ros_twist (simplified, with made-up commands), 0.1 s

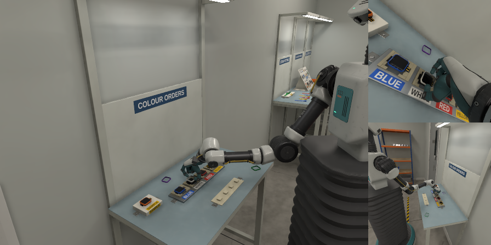R 583 -261 31, 0 0 -100, 82 -58 0, 21, tips 17 22 107, 17 70 108, 7 45 63, -10 42 56, -22 42 51. Base. Camera 560 794 694, 4 -94 -33, -100 -3 -4

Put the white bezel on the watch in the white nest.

twist: {linear: {x: 0.000, y: -0.002, z: -0.009}, angular: {x: 0.18, y: -0.05, z: 0.09}}
gripper: {position: 0.005}
thumb: {thumb_x: 0.000, thumb_y: 0.000, thumb_z: 0.000}
index: {index_x: 0.000, index_y: 0.000, index_z: 0.000}
middle: {middle_x: 0.000, middle_y: 0.000, middle_z: 0.000}
ring: {ring_x: 0.000, ring_y: 0.000, ring_z: 0.000}
little: {little_x: 0.000, little_y: 0.000, little_z: 0.000}
cmd_vel: {linear: {x: 0.000, y: 0.000}, angular: {z: 0.00}}
